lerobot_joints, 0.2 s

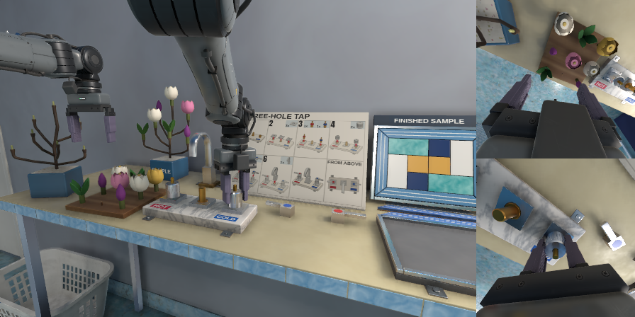R joints -15 -3 0 90 11 -74 139, 319 -239 60, 0 0 -100, 50 -87 0, 37. L joints -6 1 -11 103 -2 -97 13, 390 172 197, 0 0 -100, 0 -100 0, 94. Torso joints 708. Base. Camera -267 -299 275, 98 9 -20, 9 -100 0
{"right_j1.pos": -15.3, "right_j2.pos": -2.9, "right_j3.pos": -0.4, "right_j4.pos": 89.7, "right_j5.pos": 10.7, "right_j6.pos": -74.3, "right_j7.pos": 139.4, "right_grip.pos": 40, "left_j1.pos": -6.1, "left_j2.pos": 0.9, "left_j3.pos": -11.2, "left_j4.pos": 103.4, "left_j5.pos": -2.1, "left_j6.pos": -97.3, "left_j7.pos": 13.4, "left_grip.pos": 100, "t1.pos": 707.8, "forward.pos": 0.0, "left.pos": 0.0, "turn_left.pos": 0.0}

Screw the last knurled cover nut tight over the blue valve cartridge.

{"right_j1.pos": -15.2, "right_j2.pos": -2.8, "right_j3.pos": -0.5, "right_j4.pos": 89.6, "right_j5.pos": 10.6, "right_j6.pos": -74.3, "right_j7.pos": 139.2, "right_grip.pos": 54, "left_j1.pos": -6.1, "left_j2.pos": 0.9, "left_j3.pos": -11.2, "left_j4.pos": 103.4, "left_j5.pos": -2.1, "left_j6.pos": -97.3, "left_j7.pos": 13.4, "left_grip.pos": 100, "t1.pos": 707.8, "forward.pos": 0.0, "left.pos": 0.0, "turn_left.pos": 0.0}
